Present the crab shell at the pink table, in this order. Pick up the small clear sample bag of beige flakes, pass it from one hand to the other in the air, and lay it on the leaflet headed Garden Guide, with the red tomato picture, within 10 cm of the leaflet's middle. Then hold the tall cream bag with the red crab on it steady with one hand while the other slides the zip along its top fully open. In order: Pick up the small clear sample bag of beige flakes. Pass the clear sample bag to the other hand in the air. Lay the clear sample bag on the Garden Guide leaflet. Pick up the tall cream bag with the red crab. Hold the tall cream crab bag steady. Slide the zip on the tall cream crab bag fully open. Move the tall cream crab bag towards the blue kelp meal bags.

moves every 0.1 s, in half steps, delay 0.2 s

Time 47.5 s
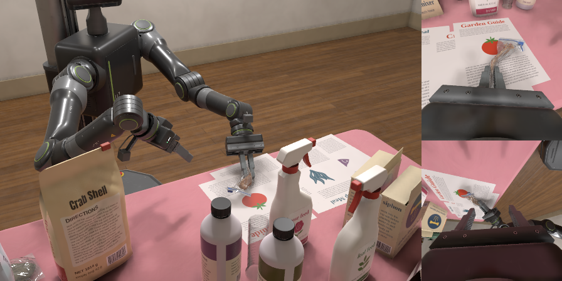C531 R480666507548579540429508570077e398667504 L529700524511557419401500487009e481673630

hold
hold
hold
hold
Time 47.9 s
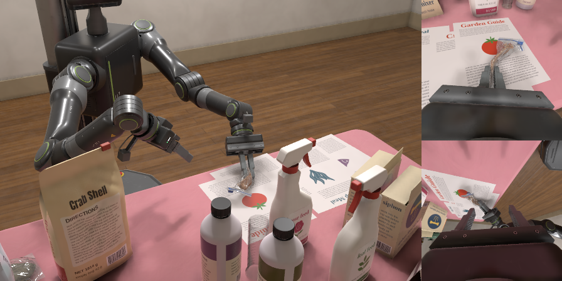C531 R480666507548579540429508570077e398667504 L529700524511557419401500487009e481673630

hold
hold
hold
hold
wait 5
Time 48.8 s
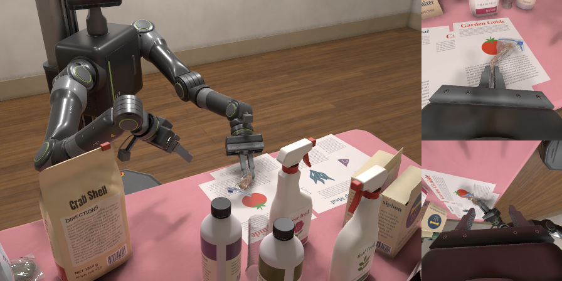C531 R480666507548579540429508570077e398667504 L529700524511557419401500487009e481673630

hold
hold
hold
hold
hold
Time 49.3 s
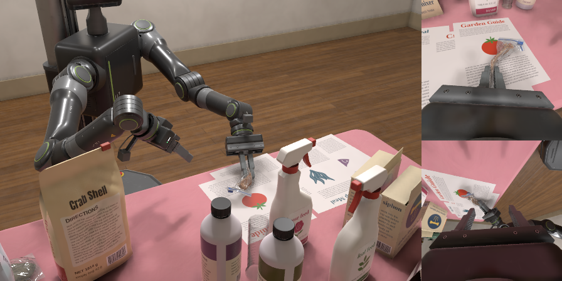C531 R480666507548579540429508570077e398667504 L529700524511557419401500487009e481673630

hold
hold
hold
hold
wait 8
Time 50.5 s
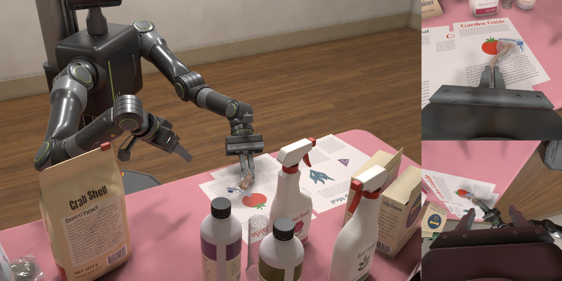C531 R480666507548579540429508570077e398667504 L529700524511557419401500487009e481673630

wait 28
L497498505500500500540
L497498505500500500540
L497498505500500500540
L497498505500500500540
L497498505500500500540
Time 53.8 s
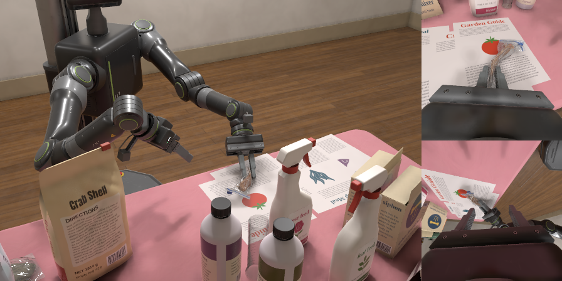C531 R480666507548579540429508570077e398667504 L529700524511557419401500487023e481673629

L496496504500500500540
L496496504500500500540
L496496504498500499528
hold
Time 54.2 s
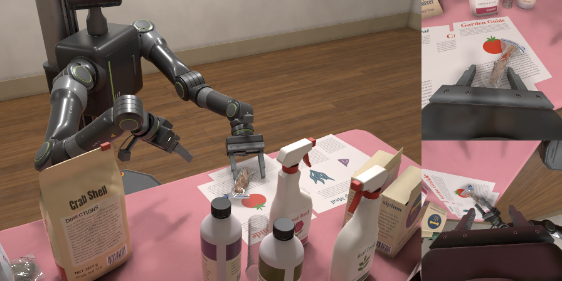C531 R480666507548579540429508569077e398667504 L529700524511558419401500487078e481672630

hold
hold
hold
hold
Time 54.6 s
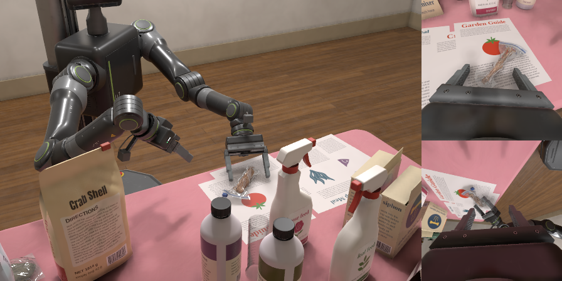C531 R480666507548579540429508570077e398667504 L529700524511557419401501487099e481673630

hold
hold
hold
hold
